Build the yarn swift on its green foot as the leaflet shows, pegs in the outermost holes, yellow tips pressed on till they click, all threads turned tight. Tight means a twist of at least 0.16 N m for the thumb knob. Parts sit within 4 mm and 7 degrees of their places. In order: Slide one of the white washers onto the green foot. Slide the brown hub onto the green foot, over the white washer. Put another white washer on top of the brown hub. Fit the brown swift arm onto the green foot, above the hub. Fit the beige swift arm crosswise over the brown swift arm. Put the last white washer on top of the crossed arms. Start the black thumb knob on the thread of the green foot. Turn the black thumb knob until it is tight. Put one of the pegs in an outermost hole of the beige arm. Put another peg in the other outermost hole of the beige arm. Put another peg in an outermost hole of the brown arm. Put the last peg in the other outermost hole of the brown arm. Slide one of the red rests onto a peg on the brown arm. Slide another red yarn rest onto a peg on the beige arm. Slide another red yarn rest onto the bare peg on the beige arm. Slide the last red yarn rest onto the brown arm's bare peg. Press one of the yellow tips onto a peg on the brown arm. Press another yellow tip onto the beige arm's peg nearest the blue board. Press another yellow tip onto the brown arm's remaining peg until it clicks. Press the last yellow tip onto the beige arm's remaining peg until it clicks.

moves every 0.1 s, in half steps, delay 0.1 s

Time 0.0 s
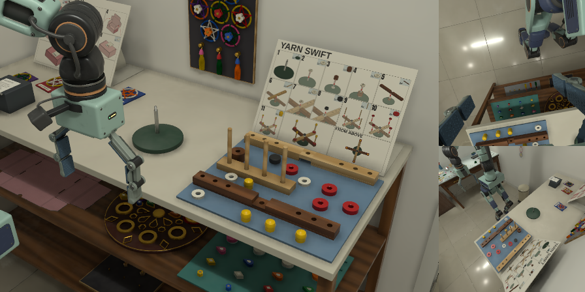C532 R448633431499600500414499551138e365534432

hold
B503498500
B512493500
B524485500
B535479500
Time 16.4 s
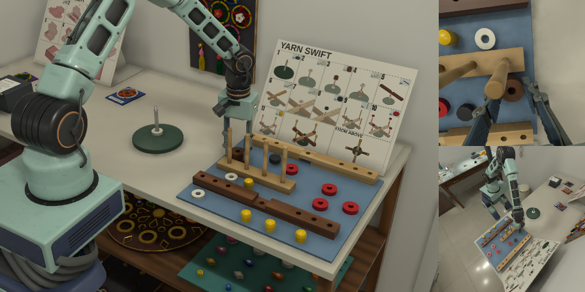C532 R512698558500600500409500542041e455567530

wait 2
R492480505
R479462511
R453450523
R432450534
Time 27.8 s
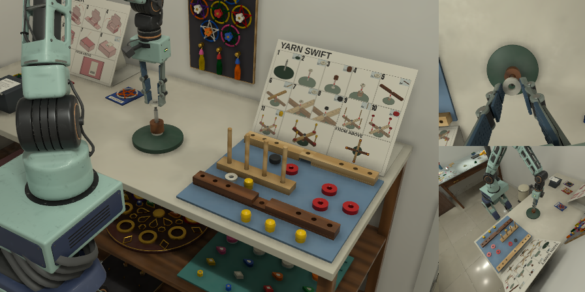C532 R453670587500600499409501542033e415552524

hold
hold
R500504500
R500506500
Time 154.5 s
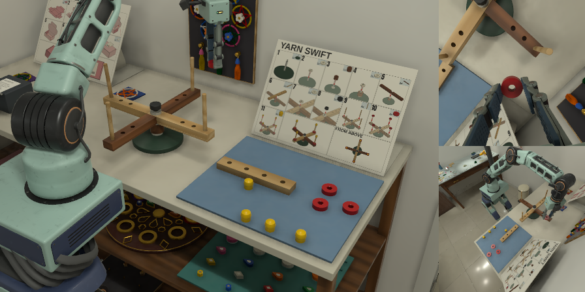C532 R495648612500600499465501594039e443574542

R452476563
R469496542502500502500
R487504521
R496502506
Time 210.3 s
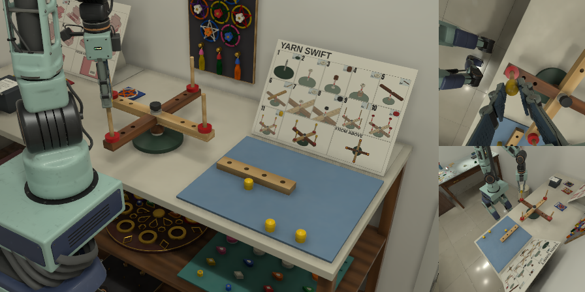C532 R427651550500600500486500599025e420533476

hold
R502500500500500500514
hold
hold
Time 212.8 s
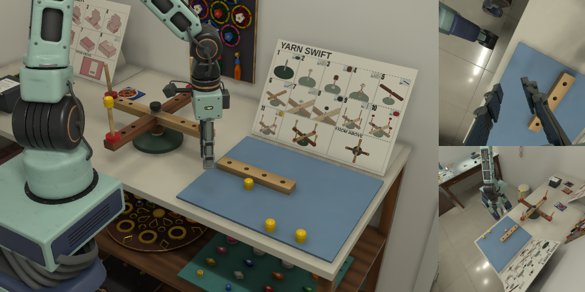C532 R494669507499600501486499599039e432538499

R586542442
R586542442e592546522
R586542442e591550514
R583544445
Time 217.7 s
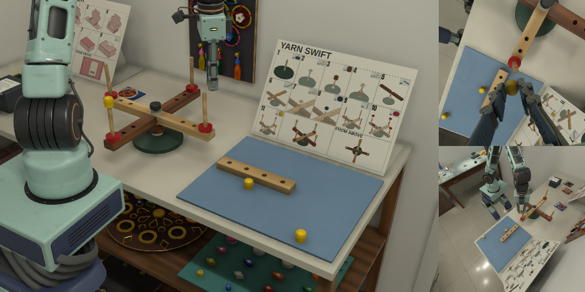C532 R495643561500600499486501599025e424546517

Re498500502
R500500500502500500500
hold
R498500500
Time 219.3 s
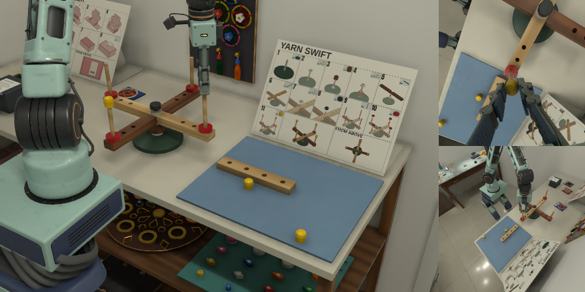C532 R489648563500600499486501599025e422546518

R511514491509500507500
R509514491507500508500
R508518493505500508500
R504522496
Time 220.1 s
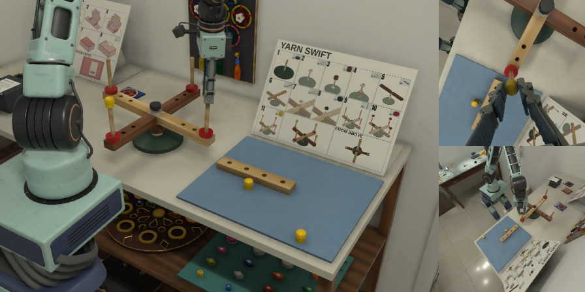C532 R492653561494600506487494599025e428547518

R494526502
R494528502
R494526502496498500500
hold
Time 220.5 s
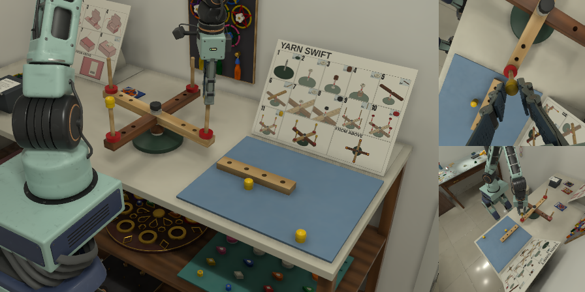C532 R492654561494600506487494599025e428547518

hold
R494524500498500502500
R492524501
R488524503496500498500
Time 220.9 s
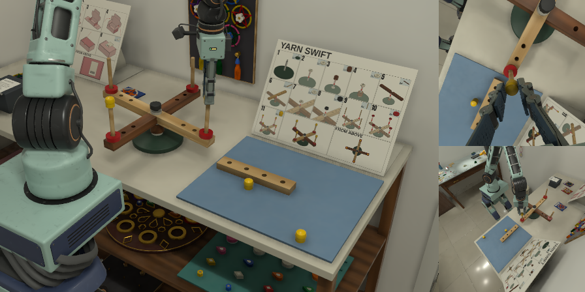C532 R492654561495600505486494599025e427547519

R484526507492500495500
R483526509491500493500
R481526511491500493500
R483524511491500493500
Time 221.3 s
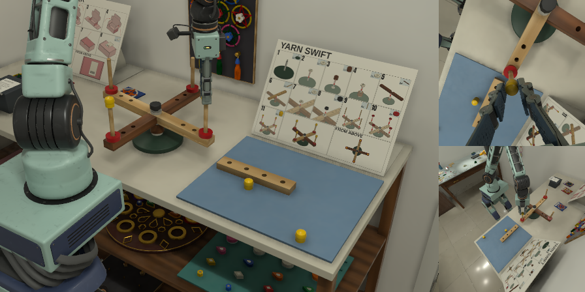C532 R490655562500600502486498599025e424547519

R483524511493500492500
R486524507
R490524505498500500500
hold
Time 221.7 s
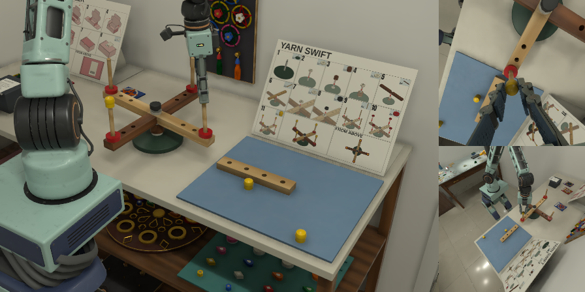C532 R489655563505600498487503599025e420548520

hold
R496514500500498504500
R498502498500498506500e504502500
R500494496503500508500e506500498
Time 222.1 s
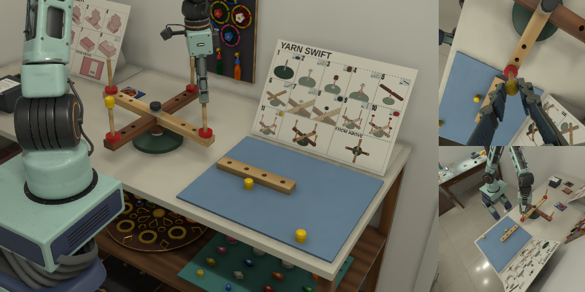C532 R489654563505600498486503599025e420548520

R500490496e508496493
R502486498502500504500e507494491
R502486498
R502490498502500502500
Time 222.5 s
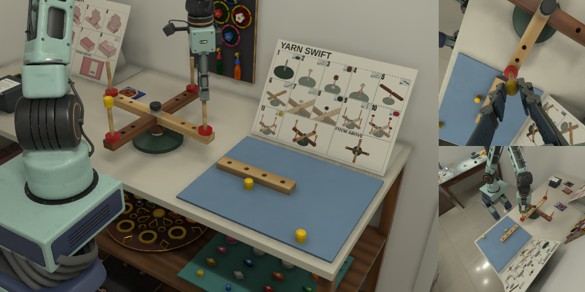C532 R489652563501600499486501599025e421547519

R502494498
hold
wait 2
R502500502
R504500502
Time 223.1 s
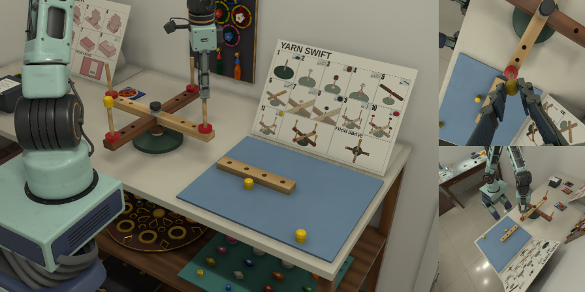C532 R489650562500600500486500599025e422546518

hold
R502500500500500500514
hold
hold
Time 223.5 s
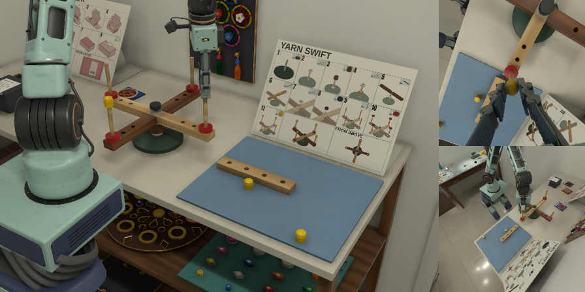C532 R490650562500600500486500599025e422547518

hold
hold
hold
R500476500
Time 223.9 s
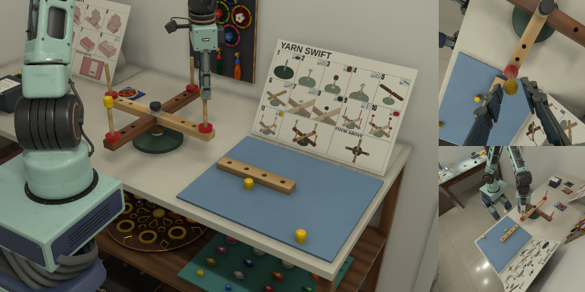C532 R490650562500600500486500599039e422547518

R504456494500498500500
R524462466500492500500
R548486439500482498500
R561512424500472498500
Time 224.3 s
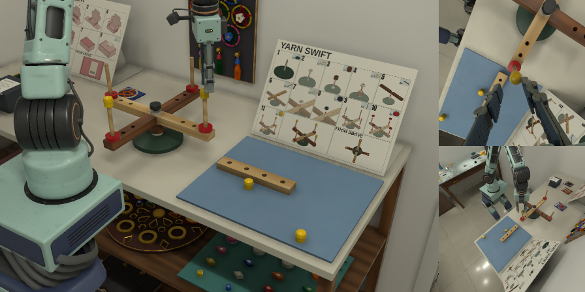C532 R494643558501600500482500598039e423544514

R561530420500462496500
R559540422502456494500
R557548424502452494500e535500488
R554560430502452494500e542506497
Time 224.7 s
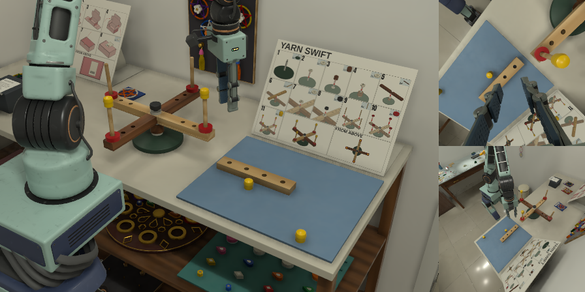C532 R507650541503600502454499589039e430542509

R546570441502456494500e548510503
R537582452502460496500e553516509
R530590462502468496500
R520600473502482498500
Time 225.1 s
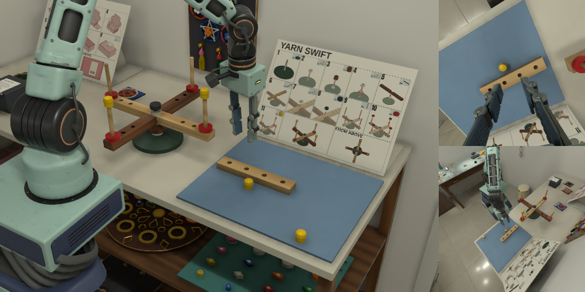C532 R516666529505600506429500570039e441545510

R513598481
R507580490
R502558496500500498500
R500530500
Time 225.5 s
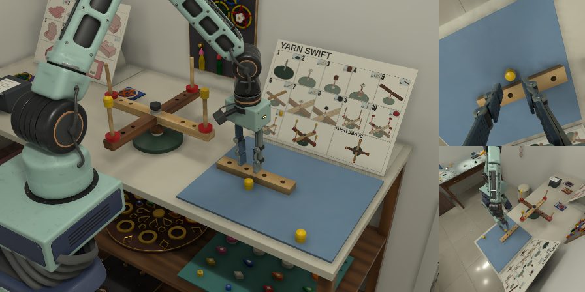C532 R519685526505600507426499567039e453552514

hold
hold
hold
hold
R498522498
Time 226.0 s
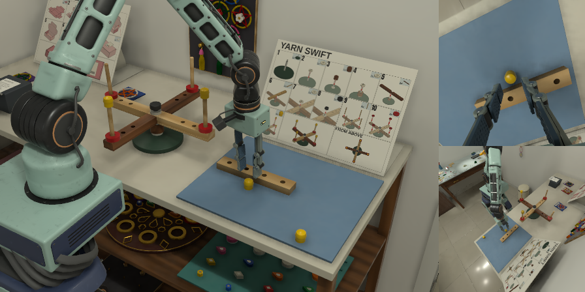C532 R519688526506600507426500567039e455554515

R498542496
R498550496
R498542498
R500524500e511514509
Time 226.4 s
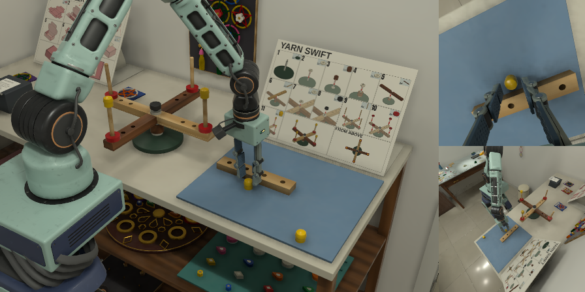C532 R518695525506600507426500567039e459557516

hold
hold
hold
R500500498500500500476
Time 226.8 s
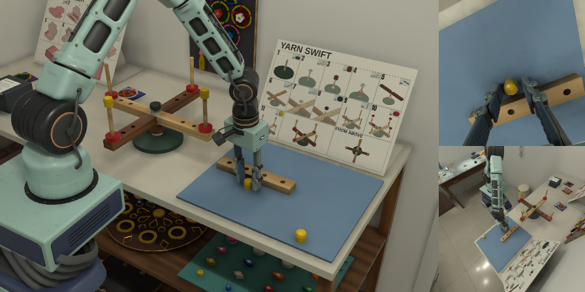C532 R518698525506600507426500567039e461559517

hold
R500500500
hold
hold
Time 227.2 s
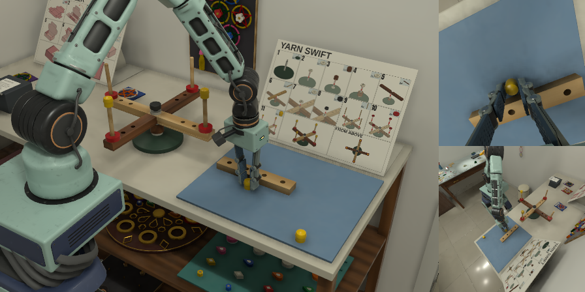C532 R518698525506600507426500567025e461559517

hold
hold
hold
R500472500
R500442500
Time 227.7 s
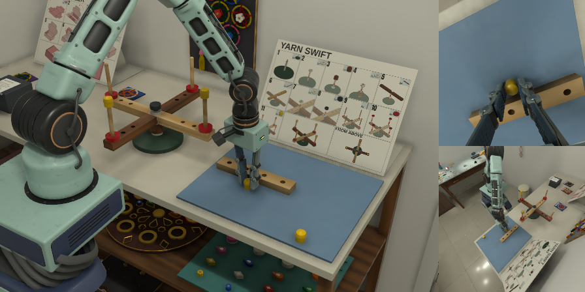C532 R518698525506600507426500567025e461559517

R498414500
R498400502
R497390510
R493392520
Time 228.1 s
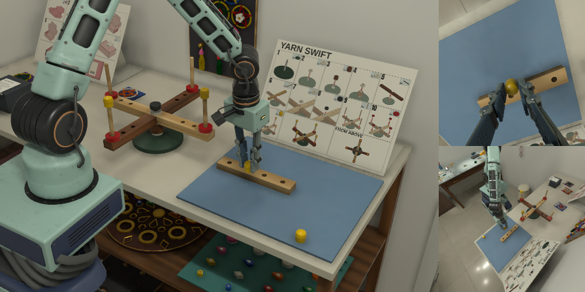C532 R518681525506600507426500567025e451550513

R488398539
R481406553e449480489
R477420572
R470436588
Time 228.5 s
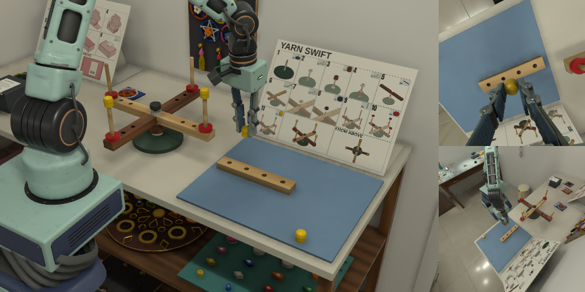C532 R516659532506600507426500567025e439543507

R468454598
R465470603
R463482607
R463488609
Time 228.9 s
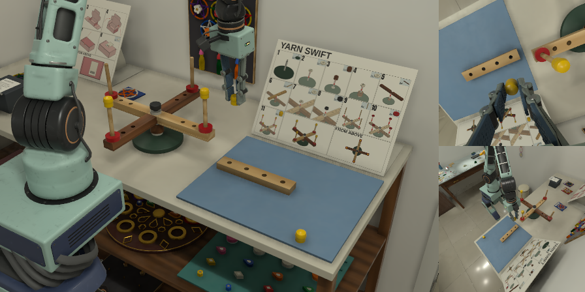C532 R509648552506600506426500567025e433544511

R463488609
R463488607
R463490605
R463490605e489534551
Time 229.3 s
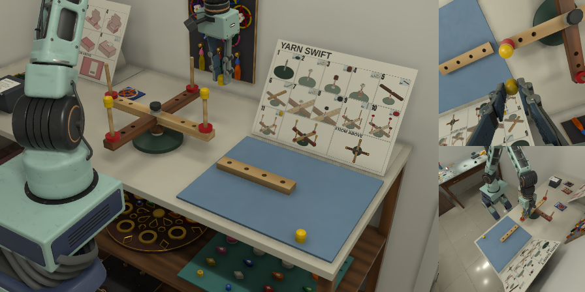C532 R500645575506600506426501567025e431549520

R463488607e491540553
R463488607e497544550
R465490605e503548550
R463492605e507554552
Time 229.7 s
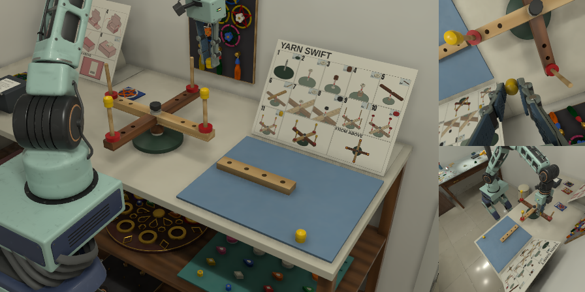C532 R492643598506600505426501567025e429557531

R463494605e513564553
R465498603
R471508582
R483516551
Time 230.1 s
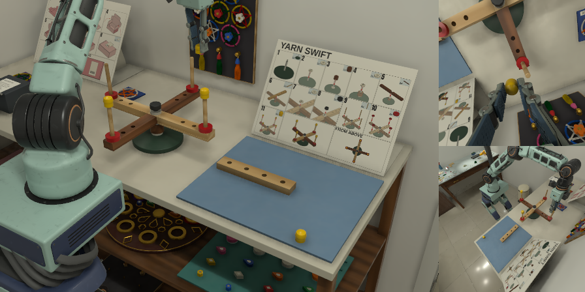C532 R484641621506600505426501567025e432572543

R494510524
hold
hold
R500500500
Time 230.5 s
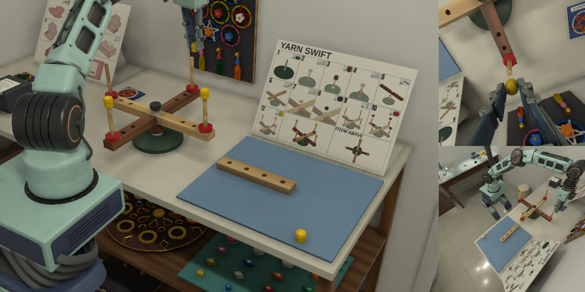C532 R482643628506600506426501567025e435579547

hold
R496502494500500502500
R491504489
R489506489498500502500
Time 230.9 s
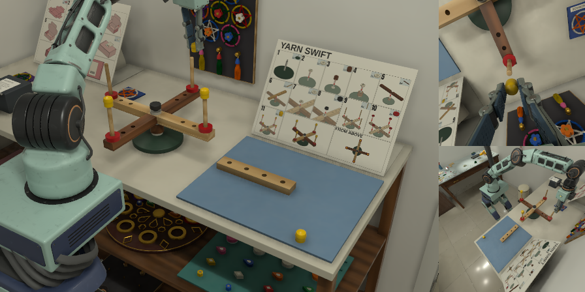C532 R481644627505600506426500567025e434578547

R489510491
R494514494498500502500
R496512496
R500510496
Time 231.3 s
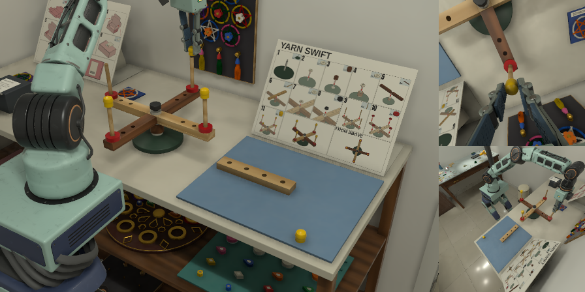C532 R479646625504600505426500567025e432576546

R500508500
R500506500
R500508500
R500510504498500502500
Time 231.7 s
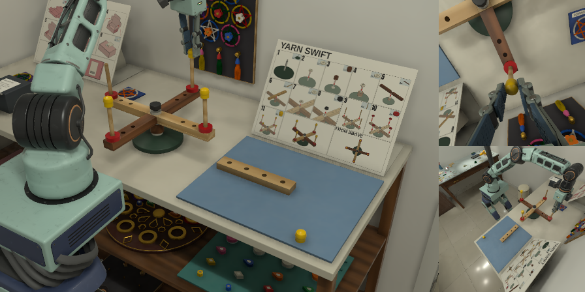C532 R479648625504600505426499567025e432576546

R502514506494500502500
R505518508492500503500
R505518508494500504500
R502520504496500502500
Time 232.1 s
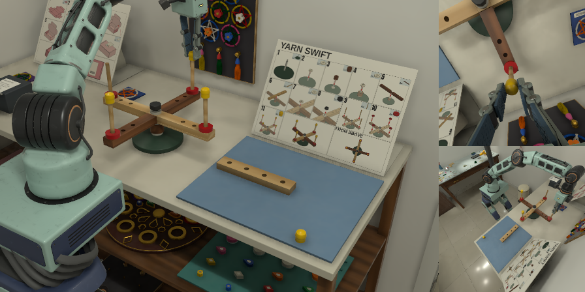C532 R480650626503600502426501567025e435581548

R500522502
R496526498502500498500
R494528494504500498500
R491526491506500496500
